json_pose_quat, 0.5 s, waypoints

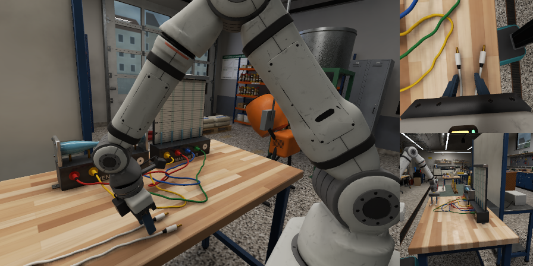R 460 158 870, -6 -32 -94, -98 19 0, 37. Camera 93 450 1237, 57 -78 -25, -80 -60 6
{"arm": {"position": [0.460, 0.158, 0.870], "rotation": [0.129, 0.628, -0.760, 0.107], "gripper": 0.037}}

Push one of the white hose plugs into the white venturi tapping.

{"arm": {"position": [0.459, 0.133, 0.889]}}
